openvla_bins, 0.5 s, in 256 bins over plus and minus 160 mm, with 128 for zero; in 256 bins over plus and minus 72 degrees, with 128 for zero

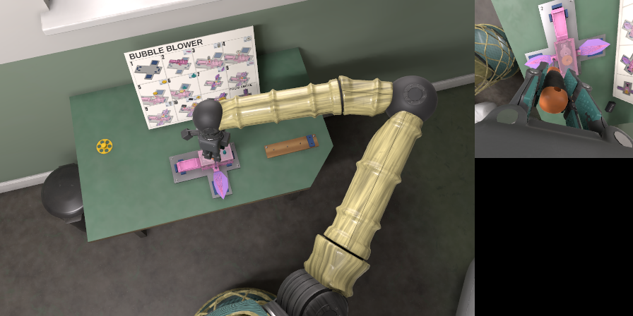R -70 -23 1284, 1 35 94, 27 -90 34, 30. Base. Camera 2141, 0 -35 -94

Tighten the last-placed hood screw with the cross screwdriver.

129 131 127 129 162 220 46 128 128 128
